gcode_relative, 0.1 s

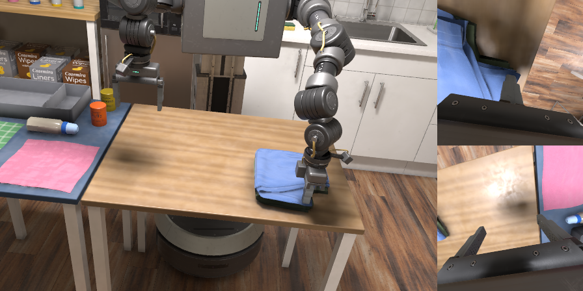R 462 -301 212, 0 0 -100, -15 -99 0, 109. L 674 167 47, 0 0 -100, 99 -15 0, 0. Base. Camera 1491 -213 723, -84 12 -53, 9 99 9

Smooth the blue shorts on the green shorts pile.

T2 G91 G1 X0.3 Y-0.1 Z-2.0
